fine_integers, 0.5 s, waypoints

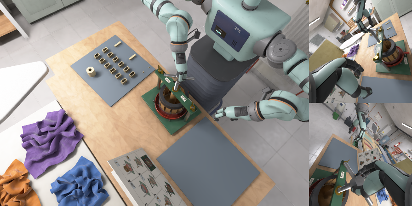R 446 37 305, 0 1 -100, 56 83 0, 23, tips 13 22 104, 21 56 106, 5 58 105. L 433 280 297, 0 0 -100, -72 70 0, 44, tips 12 -11 104, 20 -67 105, 5 -68 106. Base. Camera 800 266 952, -28 -28 -92, -77 64 4
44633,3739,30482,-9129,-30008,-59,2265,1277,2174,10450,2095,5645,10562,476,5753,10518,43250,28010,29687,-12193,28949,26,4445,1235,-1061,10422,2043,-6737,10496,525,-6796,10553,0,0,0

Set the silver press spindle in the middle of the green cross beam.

44783,3735,30854,-9211,-30262,-1496,3780,1306,1104,10461,2028,6773,10575,478,6702,10529,43270,27971,29698,-12193,28949,45,4482,1254,-1063,10423,2038,-6731,10499,522,-6802,10549,2,-13,-4
